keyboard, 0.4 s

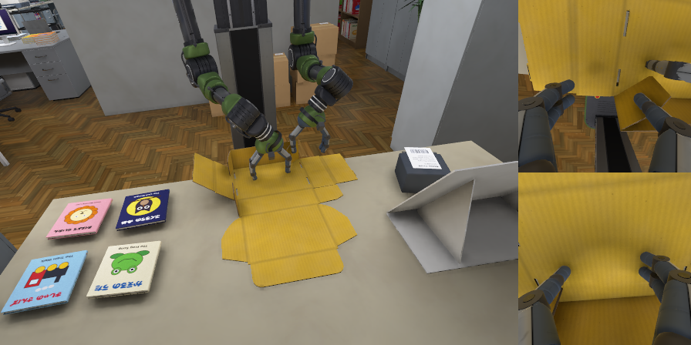R -7 577 757, -1 100 -1, -99 -1 -15, 99, tips 0 -59 145, 12 58 147, -12 57 146. L 129 536 824, -7 99 -8, -99 -8 -14, 85, tips 0 51 145, 12 -50 147, -12 -51 147. Base. Camera 595, -5 61 79, 100 8 0

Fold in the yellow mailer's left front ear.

R> z6 L> a17 f7 w15 z2 thumb 0 1 1
